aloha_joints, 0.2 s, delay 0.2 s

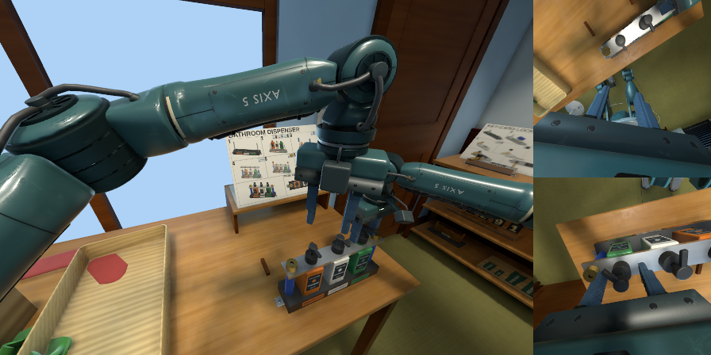R joints 96 61 -94 100 -88 90 -158, 465 -321 167, 1 0 -100, -29 96 -1, 56. L joints 114 -9 -79 77 -68 101 -120, 338 -135 346, -1 -1 -100, -51 -86 1, 44. Torso joints 384. Base. Camera 120 -10 542, 88 -9 -46, -11 -99 0
[1.986, -0.164, -1.372, 1.341, -1.184, 1.769, -2.095, 0.40, 1.668, 1.070, -1.648, 1.742, -1.531, 1.566, -2.766, 0.51, 0.384, 0.000, 0.000, 0.000]

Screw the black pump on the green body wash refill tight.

[1.986, -0.164, -1.372, 1.341, -1.184, 1.769, -2.095, 0.40, 1.668, 1.069, -1.648, 1.742, -1.531, 1.566, -2.766, 0.02, 0.384, 0.000, 0.000, 0.000]
